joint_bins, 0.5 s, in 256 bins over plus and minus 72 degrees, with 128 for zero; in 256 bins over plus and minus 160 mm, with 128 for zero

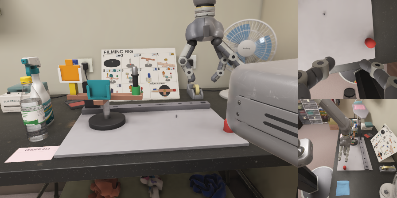R joints -43 27 -59 125 17 53 75, 475 -67 205, -2 -3 -100, -56 -83 3, 48, tips 0 -37 176, 30 122 159, 0 35 178, -30 125 157. Torso joints 753. Camera -33 357 330, 87 -39 -30, -42 -91 -2

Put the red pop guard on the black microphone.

159 135 143 138 149 108 102 82 128 128 128 128 128 128 128 128 128 128 128 128 128
